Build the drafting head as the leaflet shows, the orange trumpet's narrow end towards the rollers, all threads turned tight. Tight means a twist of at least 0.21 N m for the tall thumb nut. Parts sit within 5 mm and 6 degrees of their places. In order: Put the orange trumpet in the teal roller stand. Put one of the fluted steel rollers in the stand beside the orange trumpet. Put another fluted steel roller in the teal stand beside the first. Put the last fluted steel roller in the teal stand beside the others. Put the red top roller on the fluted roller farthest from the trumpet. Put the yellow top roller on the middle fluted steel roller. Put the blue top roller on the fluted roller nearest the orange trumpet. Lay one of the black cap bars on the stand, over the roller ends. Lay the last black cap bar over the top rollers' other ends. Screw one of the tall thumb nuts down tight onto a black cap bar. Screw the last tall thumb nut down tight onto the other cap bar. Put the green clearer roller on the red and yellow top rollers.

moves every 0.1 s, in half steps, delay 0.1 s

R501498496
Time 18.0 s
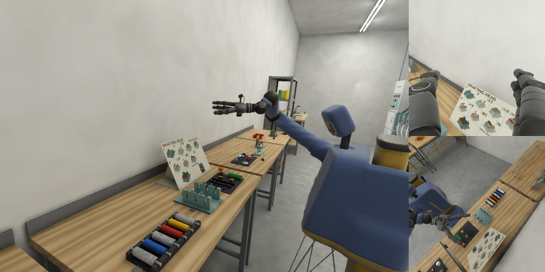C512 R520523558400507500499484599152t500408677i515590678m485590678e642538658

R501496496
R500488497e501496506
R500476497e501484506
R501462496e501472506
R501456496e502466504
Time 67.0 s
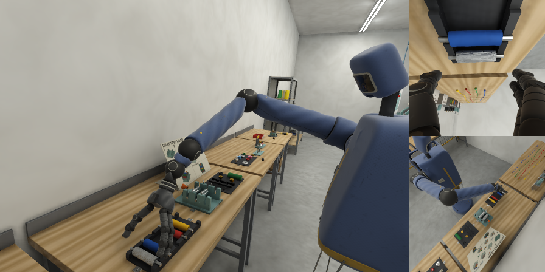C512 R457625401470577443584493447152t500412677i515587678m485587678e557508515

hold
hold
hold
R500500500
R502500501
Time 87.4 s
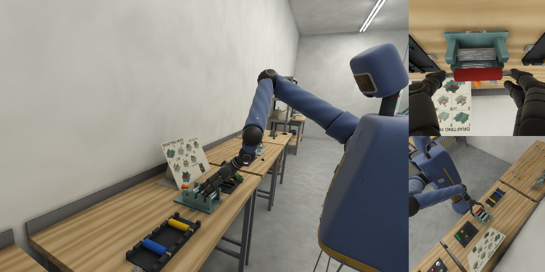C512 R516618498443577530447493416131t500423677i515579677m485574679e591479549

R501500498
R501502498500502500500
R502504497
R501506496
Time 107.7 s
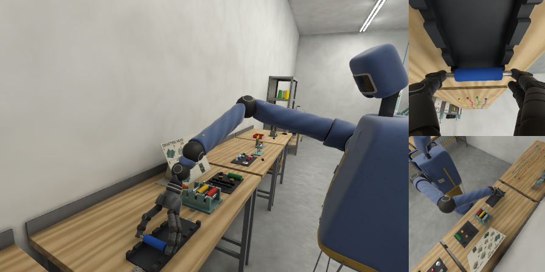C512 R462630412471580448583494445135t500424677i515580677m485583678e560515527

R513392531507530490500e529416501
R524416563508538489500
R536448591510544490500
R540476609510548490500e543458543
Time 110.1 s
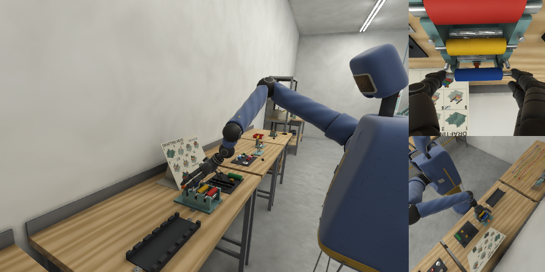C512 R494618511443576530447493416135t500424677i515580677m485583678e593489558

R500498500
R500500500500502500500
R503502500
R502504497
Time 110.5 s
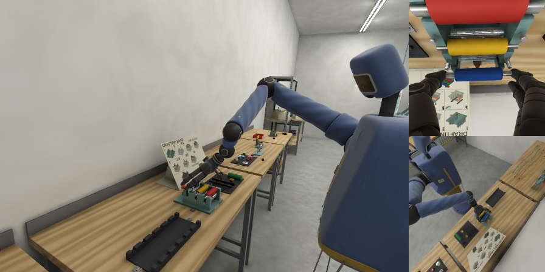C512 R494618511443576530446493416135t500424677i515580677m485583678e593489559

R501506498
R500508497
R500508497
R501508496
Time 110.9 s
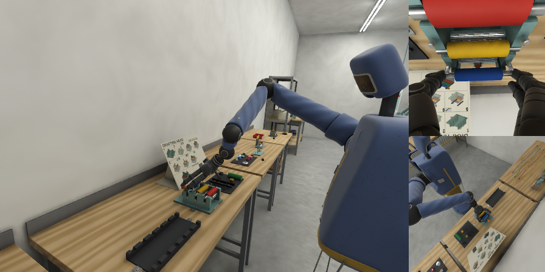C512 R494620511443576530446493416135t500424677i515580677m485583678e593490559

R502508497
R502508497
R501508498
R500508497
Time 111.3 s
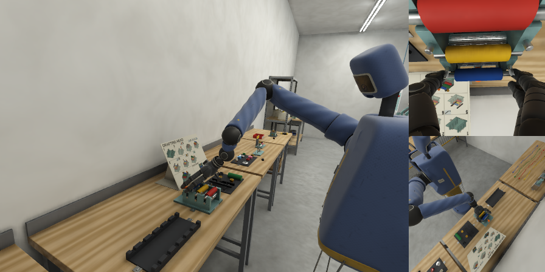C512 R494623511443576530446493416135t500424677i515580677m485583678e591493559

R500508497
R501508496e496508502
R502504497e497504500
hold
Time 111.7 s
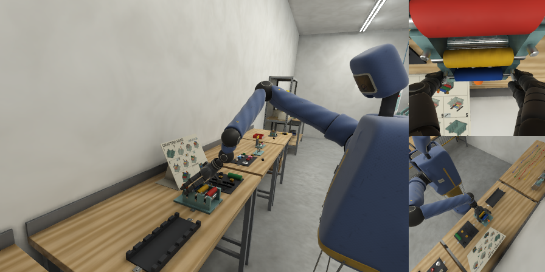C512 R494625511443576530446493416135t500424677i515580677m485583678e590494559

hold
Rt500510502i500485503m500503500
Rt500503501i500495501m500501500
R501494496t500499500i500501500
Rt500498500i500502500m500501500
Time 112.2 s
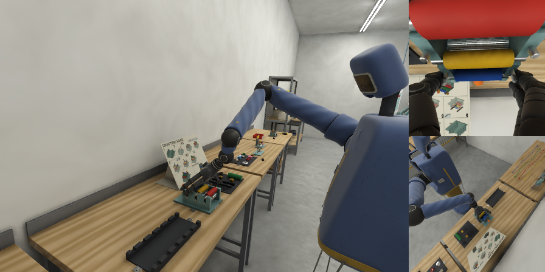C512 R494625511443576531446493416137t500423677i515581677m485585678e590493558

R502492497t500497500i500503500m500503500
R501490498t500496500i500504500m500504500
R501476498t500488500i500508501m500505500
R502458501500498500500m500503500
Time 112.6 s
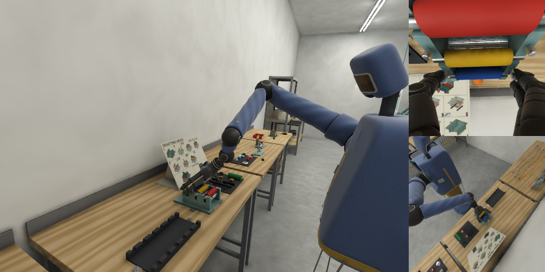C512 R494624511443576530446493416145t500419677i515585677m485588678e591493559

R511436512501492496500t500492499e548462522
R526428528500486490500e577452537
R544442546499474487500e606454558
R553466560499464484500e628478583
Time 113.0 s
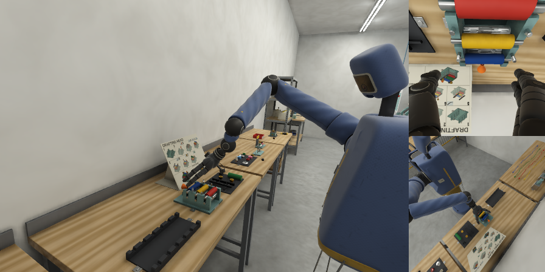C512 R498612516444579527452496412152t500409677i515591678m485591678e600485562

R558484568497456483500t500499500e635506593
R558494568497450483500e638526592
R556500566496448485500e633532582
R558502568495444487500e632538573
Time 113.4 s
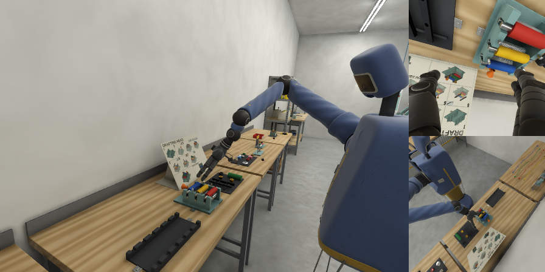C512 R511609531449586506487499401152t500408677i515591678m485591678e633485583

R560500571494438491500e634542567
R565502575492432494500e628548558
R568502580491428499500e620546548
R570506584489428505500e606546538
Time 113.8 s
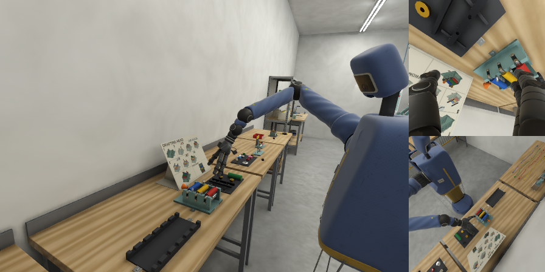C512 R522610544455588483527495404152t500408677i515591678m485591678e653490593

R572516585488428511500e592552533
R569532583488432514500e567564530
R553558564488442514500e529566525
R534576541490454515500e501572523
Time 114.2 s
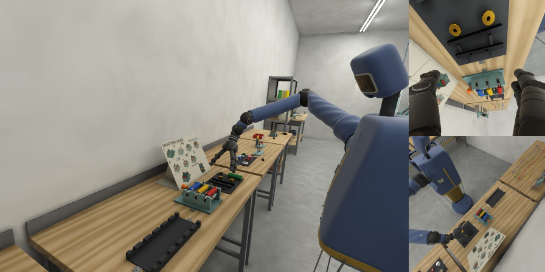C512 R536614562464582455570492429152t500408677i515591678m485591678e672500600

R516574516492470511500e492576521
R505558503495484507500e490570517
R502532497499492502500e495542511
R501508496502498501500
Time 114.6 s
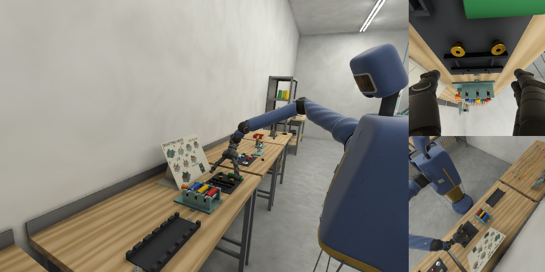C512 R539629565469576444583494445152t500408677i515591678m485591678e672514604

R501496496
hold
R500498500500500500500
hold
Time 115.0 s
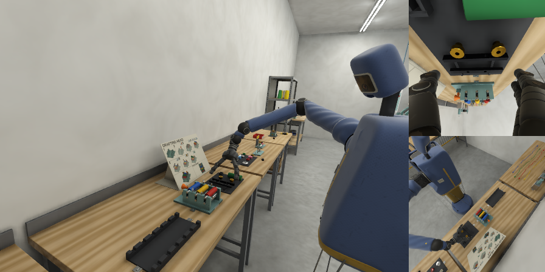C512 R540629565469577444584494445152t500408677i515591678m485591678e672516604

R500506500
R499518502500498500500e495532507
R498528503500496500500e490542508
R498530503e488542506
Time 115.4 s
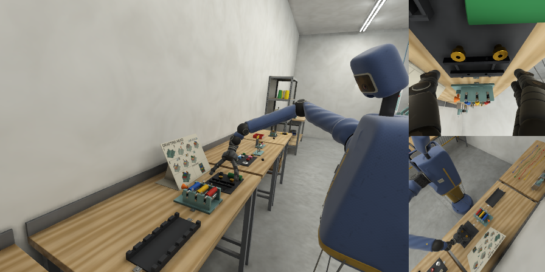C512 R539633566470576443584494447152t500408677i515591678m485591678e670520605

R498520499e492530504
R501510496e498520503
Re499512502
hold
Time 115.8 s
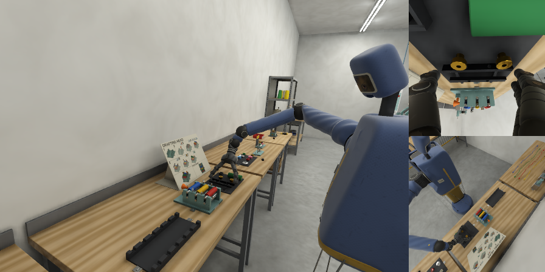C512 R539636566470576443585494447152t500408677i515591678m485591678e670524606

hold
R501500498
R501502498
R500506497
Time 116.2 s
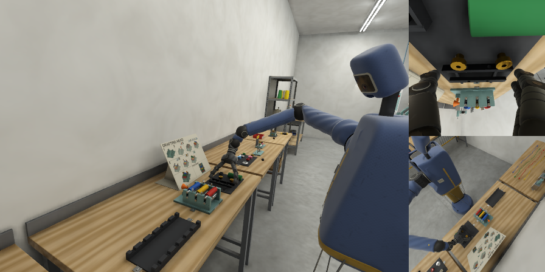C512 R539636566470577443585494447152t500408677i515591678m485591678e670524606

R500506497
R500506497
R501506498
R502506497
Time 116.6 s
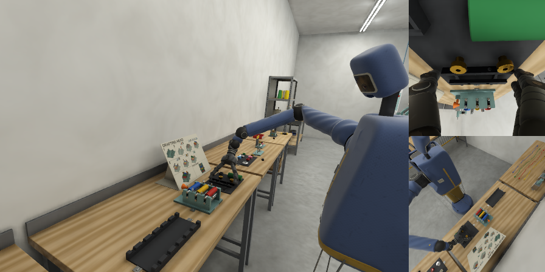C512 R539638566470576443585494447152t500408677i515591678m485591678e670525606

R501506498500498500500
R500504497
hold
R500496497
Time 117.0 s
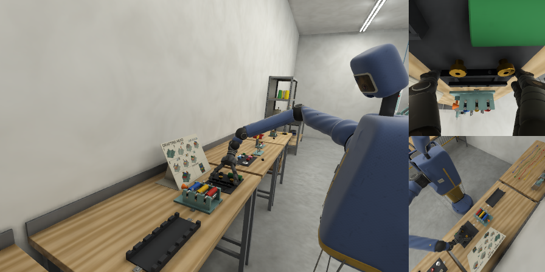C512 R539639566470576443585494448152t500408677i515591678m485591678e669526606

hold
R500498497
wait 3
R501496496t500504500i500495500m500495500
Rt500512500i500487500m500487500
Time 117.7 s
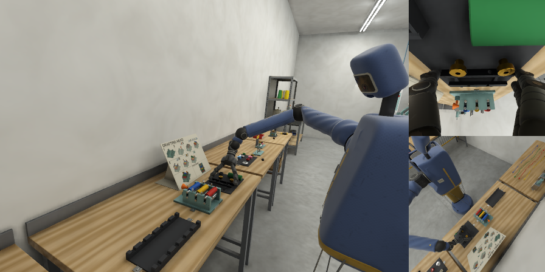C512 R539639566470576443585494448152t500408677i515591678m485591678e669526606

Rt500510501i500494501m500491501
Rt500507504i500499502m500499502
Rt500517508i500493505m500496504
Rt500527509i500483506m500486505
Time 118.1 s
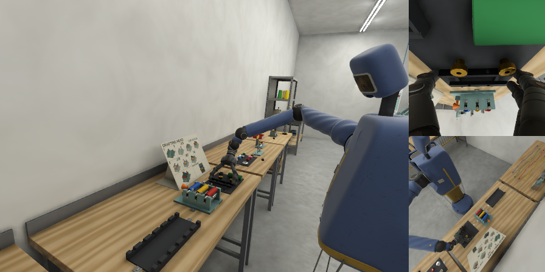C512 R539639567470576443585494448152t500409675i515586678m485581679e669526606

Rt500529508i500481505m500483504
Rt500529507
Ri500480505m500494501
hold
